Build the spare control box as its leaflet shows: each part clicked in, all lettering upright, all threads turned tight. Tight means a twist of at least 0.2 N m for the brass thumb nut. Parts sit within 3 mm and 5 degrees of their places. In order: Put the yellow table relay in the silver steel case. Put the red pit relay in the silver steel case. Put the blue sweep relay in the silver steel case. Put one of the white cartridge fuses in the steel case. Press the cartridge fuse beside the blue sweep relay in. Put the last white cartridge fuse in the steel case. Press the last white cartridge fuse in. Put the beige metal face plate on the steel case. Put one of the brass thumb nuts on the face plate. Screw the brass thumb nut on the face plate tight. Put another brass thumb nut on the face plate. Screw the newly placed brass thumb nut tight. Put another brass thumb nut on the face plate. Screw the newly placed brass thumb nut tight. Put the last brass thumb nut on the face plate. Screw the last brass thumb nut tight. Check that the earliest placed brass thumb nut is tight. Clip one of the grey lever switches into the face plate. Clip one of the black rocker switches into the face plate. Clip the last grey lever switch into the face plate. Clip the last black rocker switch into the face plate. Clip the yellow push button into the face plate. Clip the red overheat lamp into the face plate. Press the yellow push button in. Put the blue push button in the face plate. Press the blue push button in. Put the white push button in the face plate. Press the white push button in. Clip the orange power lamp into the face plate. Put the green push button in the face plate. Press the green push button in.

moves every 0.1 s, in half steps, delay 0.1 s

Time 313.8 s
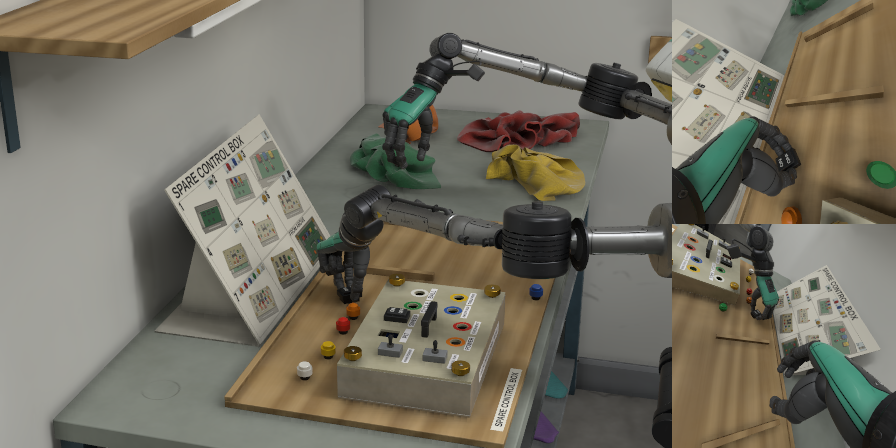C523 R533674757500600500422500437037t515521624i523572625m506573625r490540566l479539560e630648774 L501711691497600498538500408024t515473624i524434625m507434625r490457556l478458551e567654608

L502500498
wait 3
Lt501495499i500503499m500503499
Lt500499500i500501500m500501500
Lt500501500i500499500m500499500
Lt500501500i500498500m500498500
Lt500502500i500498500m500497500
Lt500503500i500497500m500497500
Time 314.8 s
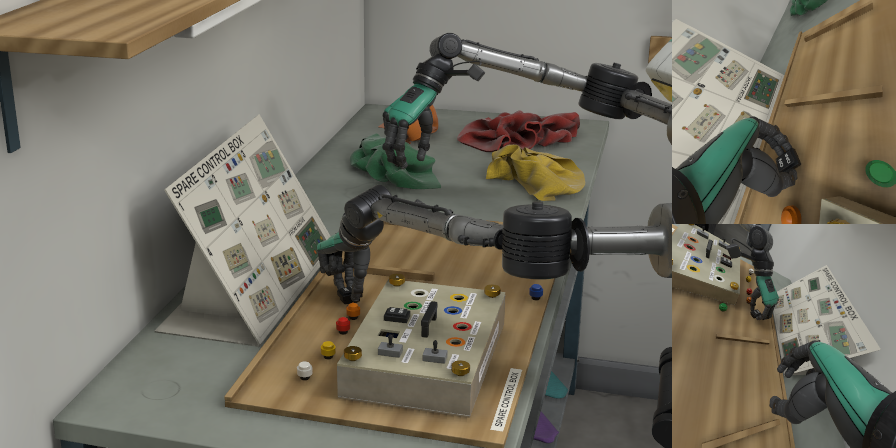C523 R533674757500600500422500437037t515521624i523572625m506573625r490540566l479539560e630648774 L501711691497600498538499408027t515474624i524433625m507432625r490457556l478458551e567654608

Lt500504500i500495500m500496500r500502504l500501501
Lt500504500r500501503l501502505
Lr500502507l500501504
Ll500501502
